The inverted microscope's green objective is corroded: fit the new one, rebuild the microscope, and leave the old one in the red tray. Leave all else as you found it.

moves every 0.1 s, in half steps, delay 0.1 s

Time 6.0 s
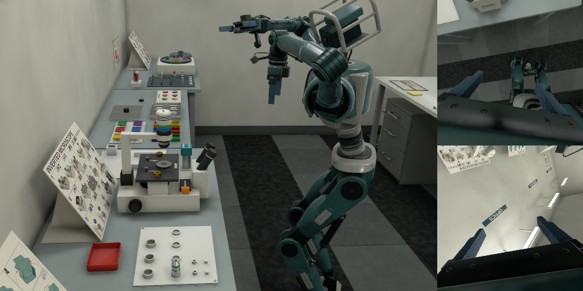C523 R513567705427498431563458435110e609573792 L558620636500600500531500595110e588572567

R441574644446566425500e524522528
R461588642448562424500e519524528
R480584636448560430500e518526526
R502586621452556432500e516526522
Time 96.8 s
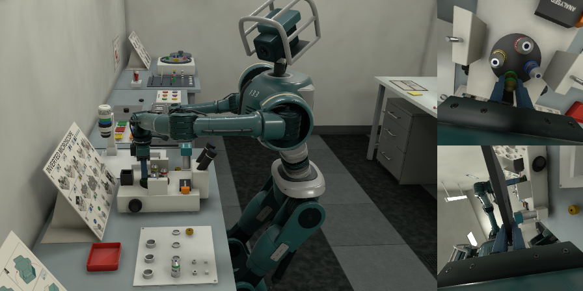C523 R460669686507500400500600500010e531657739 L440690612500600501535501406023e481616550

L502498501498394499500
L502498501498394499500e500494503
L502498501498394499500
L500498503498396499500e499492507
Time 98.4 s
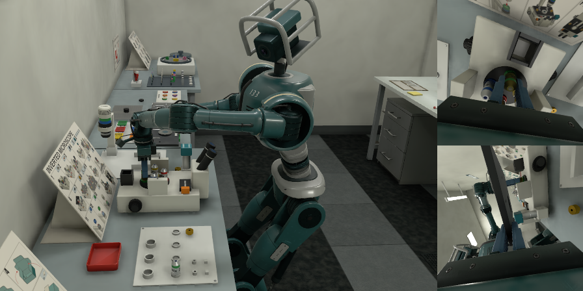C523 R460669686507500400500600500010e531657739 L440690612500600500462500593023e481610553

L497500500498394499500
L497500500498396499500
L497498500498396499500e501488508
L498498499498396499500
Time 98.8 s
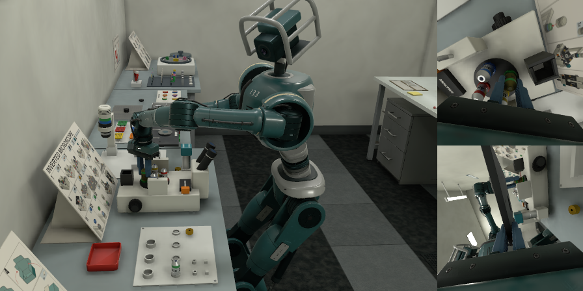C523 R460669686507500400500600500010e531657739 L440690612500600500408500538023e481608554

L498498499498400499500
L498500499498438499500
L498500499501480498500
Le499496504
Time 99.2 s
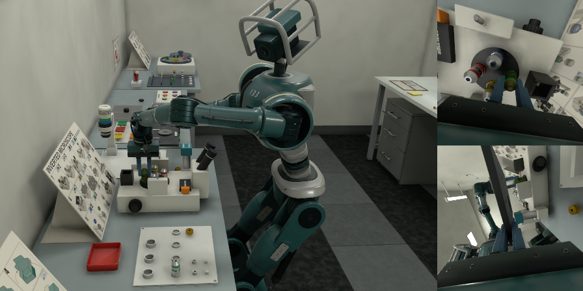C523 R460669686507500400500600500010e531657739 L440690612500600501400500491023e481607554

hold
hold
L500498500498500499510
L500498500498500499509
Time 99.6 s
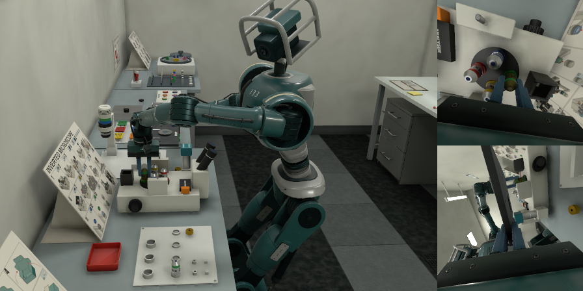C523 R460669686507500400500600500010e531657739 L440690612500600500400500491023e481606555

hold
hold
L501500498501508498500
L501500498502544501500
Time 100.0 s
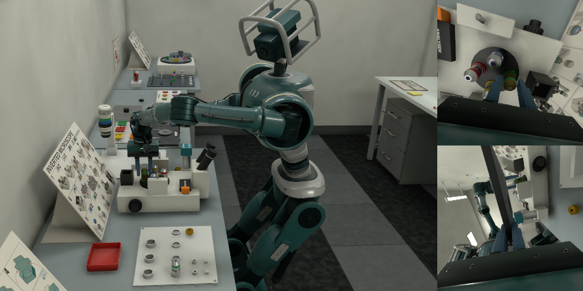C523 R460669686507500400500600500010e531657739 L440690612500600500400500493032e481606555

L501498498502584501500
L500498500500602500500e500510497
L500500500500604500500
L501500498500604500500e500508497
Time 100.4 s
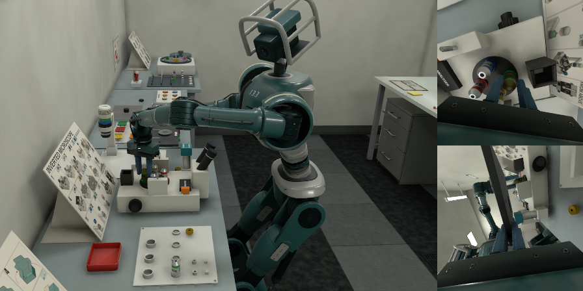C523 R460669686507500400500600500010e531657740 L440690612500600500420500560032e481609553

L501500498502604501500
L500498500502604501500
L500500500500604500500e500506500
L500500500500604500500
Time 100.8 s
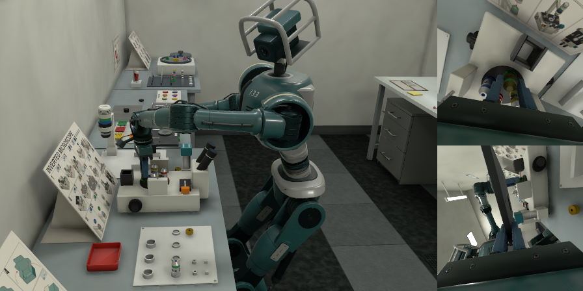C523 R460669686507500400500600500010e531657740 L440690612500600500486500599032e481611553

L502500501502604501500
L501500498502604501500e501506493
Re499504494 L501498498500606500500
L500500500500606500500
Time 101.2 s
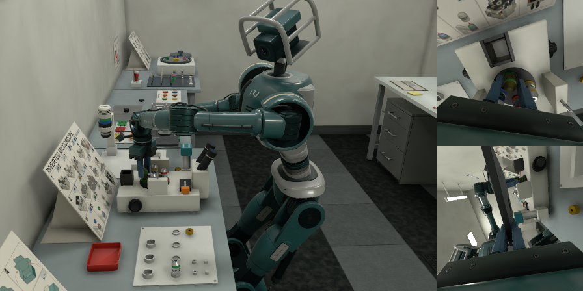C523 R460669686507500400500600500010e531657739 L440690612500600500568500573032e481612552

L502502501500606500500e500508500
L500498500502604501500
L501498498502604501500e500504497
L501500498502604501500
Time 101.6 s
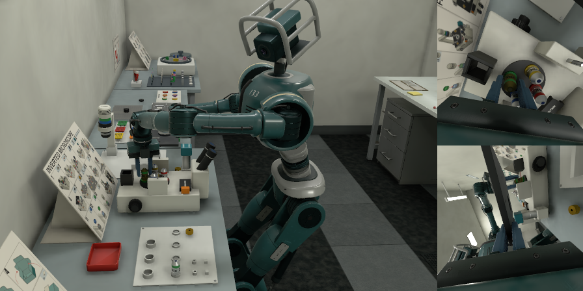C523 R460669686507500400500600500010e531657739 L440690612500600500599500513032e481614551

L500500500500606500500e501504498
Re501506496 L500500500500606500500
L500500500502604501500e499502502
L501500498502604501500
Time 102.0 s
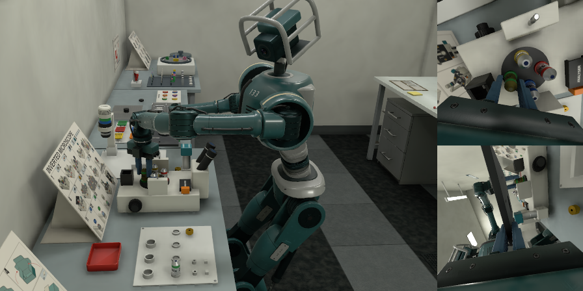C523 R460670686507500400500600500010e531657739 L440690612500600500579500439032e481615551

L501498498502606501500
L503500500500606500500e500504500
Re500506497 L500498500500606500500
Re500508497 L500498500502604501500
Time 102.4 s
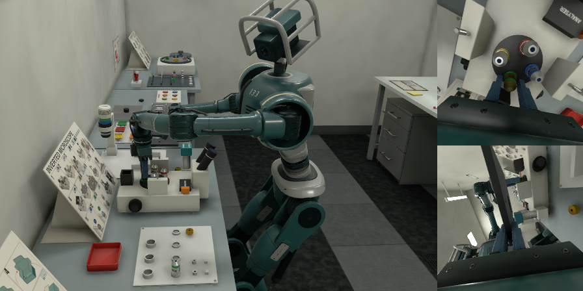C523 R460669686507500400500600500010e531657740 L440690612500600500511500401032e481616551

Re501508496 L500500500502596501500
L500500500500560500500
L502500501
hold
